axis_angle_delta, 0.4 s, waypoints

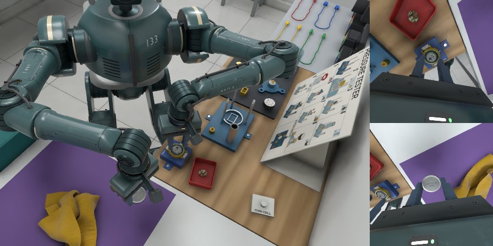R 519 -50 90, 0 0 -100, 59 -80 0, 46. L 377 91 64, 0 0 -100, 0 -100 0, 32. Base. Camera 857 -72 804, -59 21 -78, 24 97 8

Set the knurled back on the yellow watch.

right position: -0.5 0.5 0.0; rotation: 0.01 -0.01 1.00 1.8; gripper: 3.7
left position: 2.7 4.0 5.4; rotation: 0.49 -0.51 0.70 0.1; gripper: 7.0
base: 0.0 0.0 0.0
